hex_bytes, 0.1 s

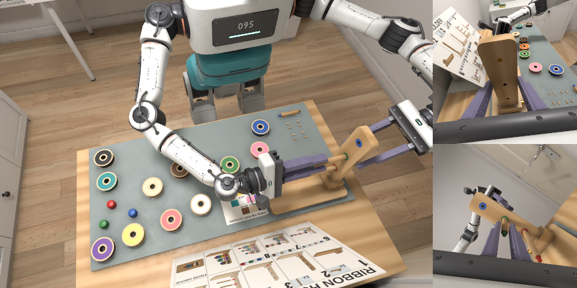R 273 613 279, 97 -2 25, 12 91 -39, 20. L 363 603 303, -80 57 -21, -25 0 97, 60. Base. Camera 799, -1 88 48, 100 1 0

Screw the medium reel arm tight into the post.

8047FA8007FE800549D778008008008008008009C5800800800
